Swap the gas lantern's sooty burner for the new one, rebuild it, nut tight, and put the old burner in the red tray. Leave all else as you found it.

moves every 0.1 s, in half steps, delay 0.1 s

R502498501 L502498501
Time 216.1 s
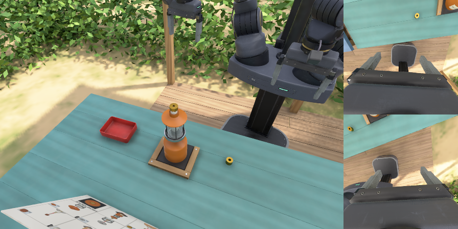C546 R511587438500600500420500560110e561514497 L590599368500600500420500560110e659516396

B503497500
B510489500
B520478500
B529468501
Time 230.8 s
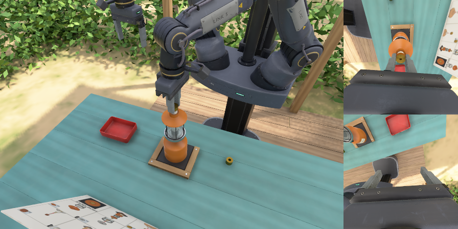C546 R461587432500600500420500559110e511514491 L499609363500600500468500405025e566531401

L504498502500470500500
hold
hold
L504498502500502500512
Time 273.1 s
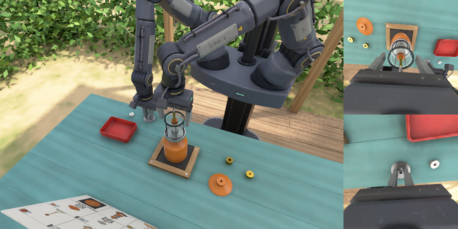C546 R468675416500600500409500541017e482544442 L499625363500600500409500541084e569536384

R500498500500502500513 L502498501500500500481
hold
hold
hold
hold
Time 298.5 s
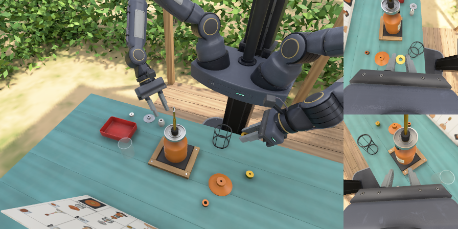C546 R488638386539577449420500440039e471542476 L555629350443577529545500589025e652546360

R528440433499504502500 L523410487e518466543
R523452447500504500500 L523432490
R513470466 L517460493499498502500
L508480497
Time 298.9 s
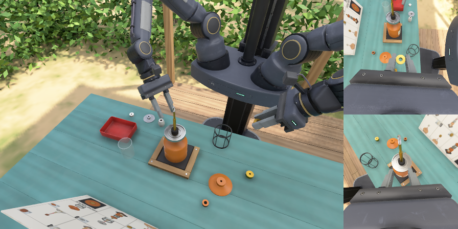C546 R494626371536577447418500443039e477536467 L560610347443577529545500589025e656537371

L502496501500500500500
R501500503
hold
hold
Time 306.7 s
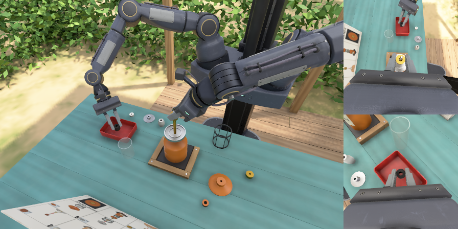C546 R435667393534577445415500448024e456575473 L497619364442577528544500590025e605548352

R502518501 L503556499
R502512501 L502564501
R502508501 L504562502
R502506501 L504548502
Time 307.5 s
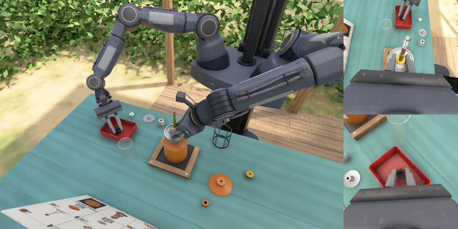C546 R435672393533577445415500448024e455578473 L497637364442577528544500590025e601556348

R503498499500500500514 L502498501500500500513
hold
hold
hold
hold
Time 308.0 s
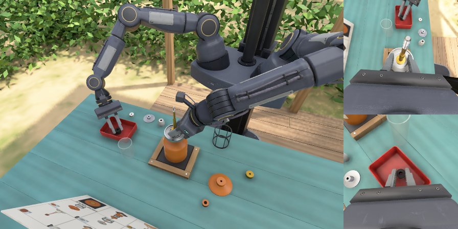C546 R435672393533577445415500448035e455578473 L497637364442577528544500590038e601556348

hold
R504488502 L507494499
R504468502 L514484494e518500496
R502444501 L526468489
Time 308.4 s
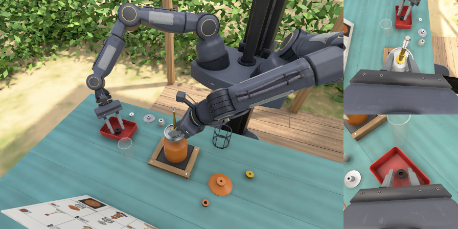C546 R435670393533577445415500448038e455576473 L498636364442577528544500590038e603556348

R503428499 L535456484
R518436505500498500506 L541448483
R545466517500496500500 L541448481
R574494527500492500500 L535468475500496496497
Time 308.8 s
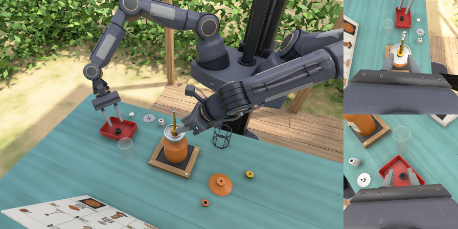C546 R439658394534577446415500447038e458566476 L506626360442577528544500590038e612551349

R590504531500490500500 L526504464499488488500
R598506533500490500500 L519534451500478482500
R601510536500490500500 L518550439499472477500
R604514538500490500500 L521556434498470474500
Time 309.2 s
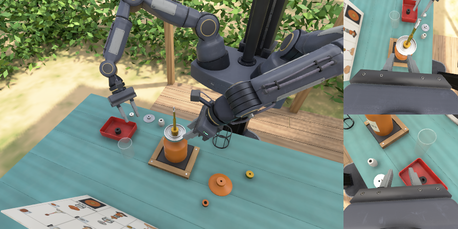C546 R456660400537577448419500442044e460561481 L510630352447582523534496594035e612549350

R601514536500490500500 L522556435499470472500
R590514531500492500500 L522556435499470472500
R570512525500494500500 L522558435496470473500
R545508517500494500500 L524560436497470471500
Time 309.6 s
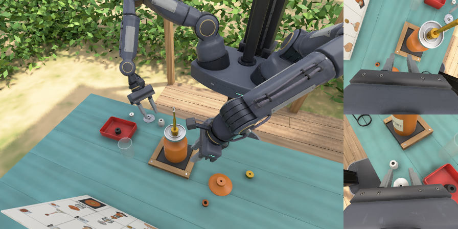C546 R475663407540577450422500437044e461558486 L514642338461591512512492599035e604550351

R520502508 L523560438499470472500
L523560438499470472500
R502498501 L523560442498470474500
L522564444496470473500
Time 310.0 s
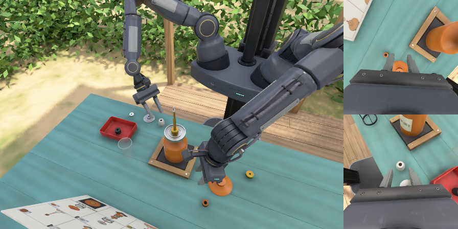C546 R479664409541577451424500436044e461558487 L519657323480598504486494599035e590557351

L522564448496470473500
L519560458498474474500
L516548470498480481500
L509532482499486488500
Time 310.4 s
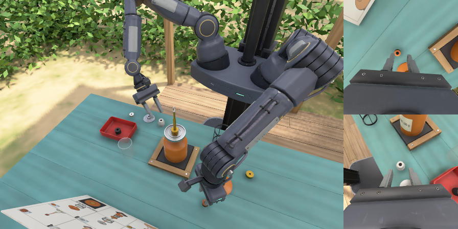C546 R479664409541577451424500436044e461558487 L523669314498600500467499594035e580569351

L505510491
hold
L502498501
hold
hold
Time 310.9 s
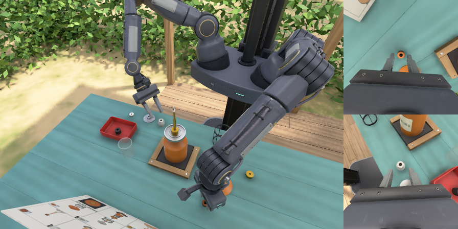C546 R479664409541577451424500436044e461558487 L523671313500600500464500593035e579571351

R502500501
hold
R502500501
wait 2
R508510493 L502506501
R515524485 L502512501
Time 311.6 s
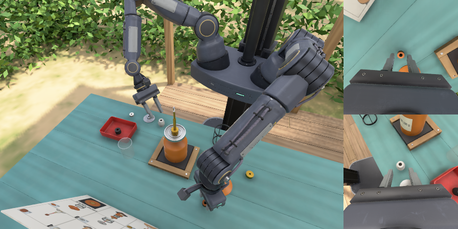C546 R479664409541577451424500436044e461559486 L523671313500600500465500594035e578571351

R523536478 L503518499
R525538474 L503518499
R522532480 L504516502
R515522485 L504512502
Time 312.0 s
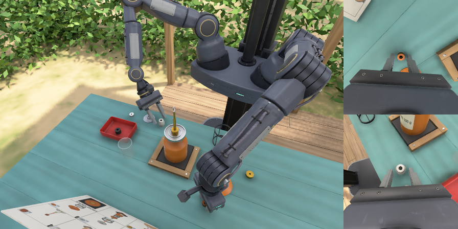C546 R483672404541577451424500435044e458565481 L523675313500600500465500594035e578573350

R508512493
hold
hold
R502498501
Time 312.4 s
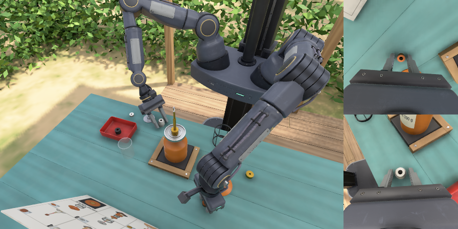C546 R484674403541577451424500435044e457567480 L523676313500600500465500594035e578574350

R502498501500500500497 L501498503500500500497
R502498501500500500496
hold
hold
R503498499500500500497
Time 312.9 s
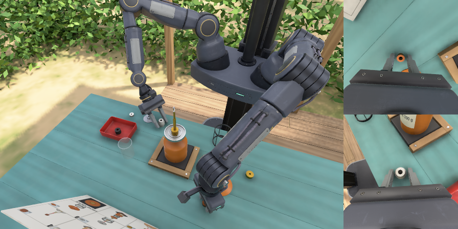C546 R484674403541577451424500436040e457567480 L523676313500600500465500594032e578574350

L503500499500500500497
R502498501500500500497
L502498501500500500497
R502498501500500500497
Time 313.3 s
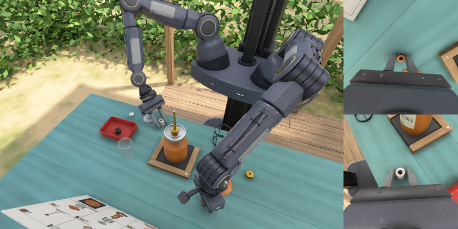C546 R484674403541577451424500436034e457567480 L523676313500600500465500594026e577574350

L502498501500500500497
R502500501500500500497
L502498501500500500497
R502500501500500500497 L502498501
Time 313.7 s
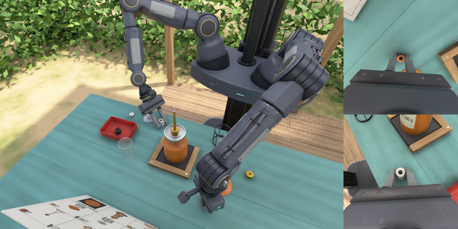C546 R484674403541577451424500435028e457567480 L523676313500600500465500594022e577574350

hold
R502496501 L502496501
R502484501 L502484501
R502468501 L502468501
R502452501 L502452501
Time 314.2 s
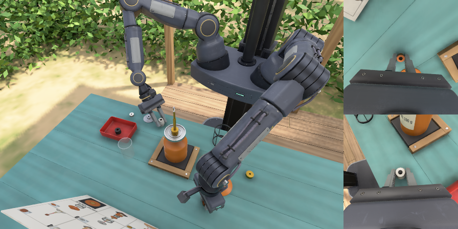C546 R484671403541577451424500436028e458564480 L523673313500600500465500594022e578572351

R505444498 L505442503500498500500
R507438486500502500500 L514434512500490500500
R513432475 L529428522500480500500e534434509
R516420465500502500500 L546418533500472500500
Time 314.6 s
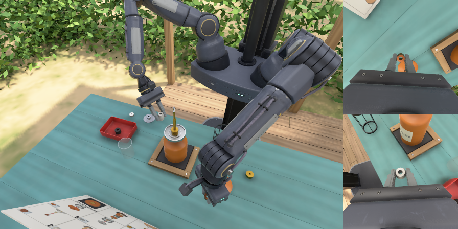C546 R485659400541577451423500436028e463554480 L526660315500600500458500591022e582561353

R517410459499504502500 L557412538500468500500
R519404456e548432482 L562408546500466500500
R519402458498504499500 L565408549500464500500
R518402457 L568412551502464501500
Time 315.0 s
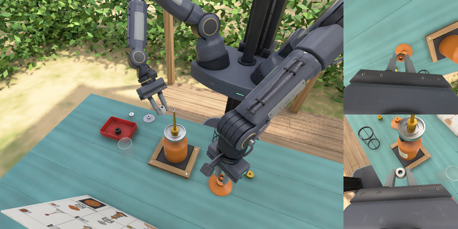C546 R489640391539577449421500438028e472540478 L538642324500600499438500578022e594541360

R517402459500504500500 L570414552502464501500
R519402456500504500500 L572416553501464498500
R520404456500504500500 L571418555501466498500
R519408451500504500500 L571420555501466498500
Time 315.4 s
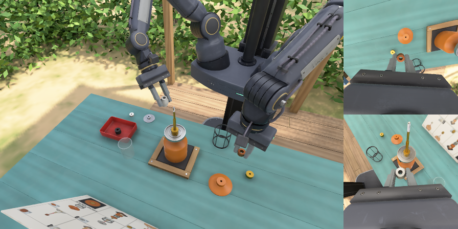C546 R492620382538577449420500440028e482530476 L552625335500600499420500560022e608526372

R522412444500504500500 L572422553502466501500
R527426435 L560438545502472501500
R531444428498504499500 L544456532501480498500
R526472432 L523476516501488498500
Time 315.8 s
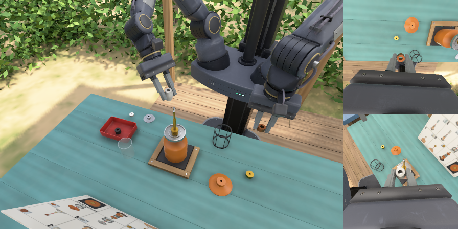C546 R497605371537577448419500442028e486527473 L563612344499600500410499544022e620519383

R520496448 L508490506
R513504471
hold
hold
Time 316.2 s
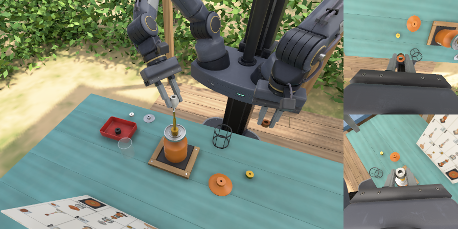C546 R500604361537577447418500443028e487528464 L565611345500600500409500541022e623517386

hold
hold
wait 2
L499498502
hold
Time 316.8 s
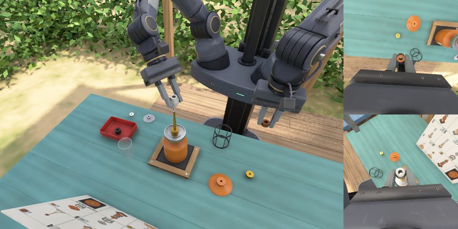C546 R500604361537576447418500443028e487528465 L565610345500600500409500541022e622517386

hold
hold
R499506502
R499518502
R501538503
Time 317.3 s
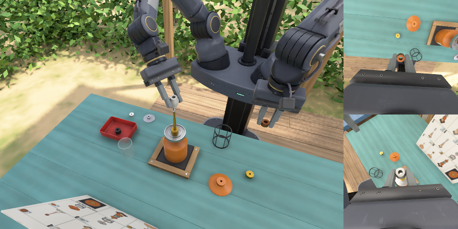C546 R500605361537576447418500443028e486529464 L565610345500600500409500541022e622517386

R501550503
R501554503
R502550501
R502538501
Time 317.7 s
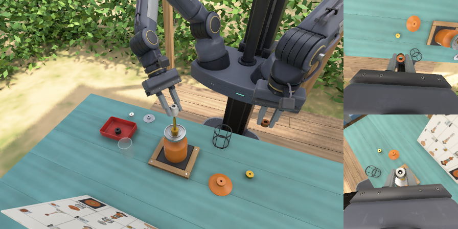C546 R500616362537576447418500443028e482533461 L565610345500600500409500541022e622517386

R501528503
R501530503
R501540503
R501550503
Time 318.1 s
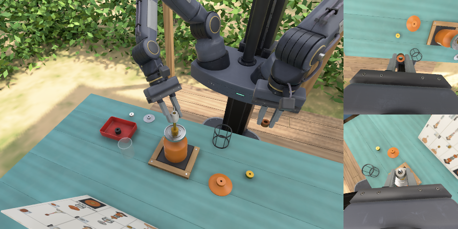C546 R500624362537576447418500443028e480536459 L565610345500600500409500541022e622517386

R501552503
R502542501
R500524500
R500510500
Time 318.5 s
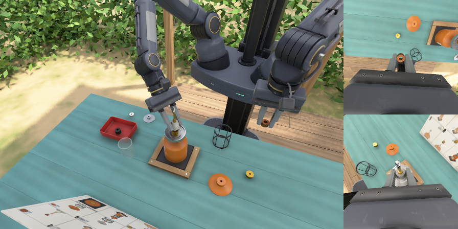C546 R500632361537576447418500443028e477541456 L565610345500600500409500541022e622517386

hold
R501500503
hold
R501498503500502500514 L501500503500500500496
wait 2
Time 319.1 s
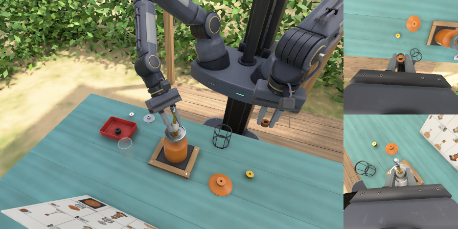C546 R500633362536576447417500444028e476541456 L565611345500600500409500541022e622517386

hold
L496496503
R498488508 L476494508
R492476516 L451490515
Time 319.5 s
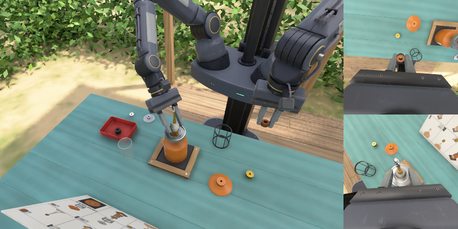C546 R500633362536576447417500444042e477541456 L564610345500600500409500541021e621518385

R484462527 L425484524
R477452535 L406478530
R476448537 L400480532
R476454533502500501528 L398480533
